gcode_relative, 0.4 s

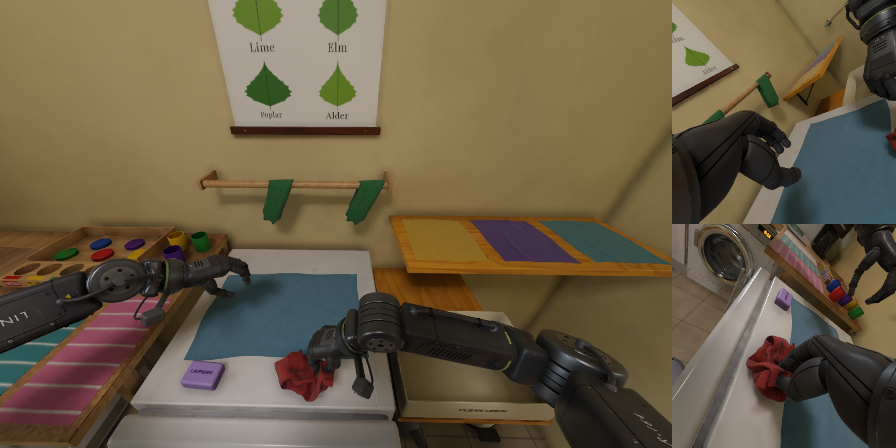R 376 21 175, -1 -5 -100, 33 94 -5, 0, tips 13 39 102, 19 51 106, 4 51 106, -11 44 102, -23 45 92. L 498 222 281, 27 -32 -91, -59 69 -42, 29, tips 12 -19 105, 18 -60 106, 3 -60 105, -10 -61 102, -24 -62 92. Base. Head 0 32. Camera 143 1 667, 85 0 -53, 0 -100 0

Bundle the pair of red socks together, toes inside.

T1 G91 G1 X9.1 Y25.6 Z1.8 A-3.6 B1.1 C0.5 S0.0
T1 M100 (thumb) 0.7 1.1 -0.5
T2 G91 G1 X0.0 Y0.0 Z0.0 A0.0 B0.0 C0.0 S29.1
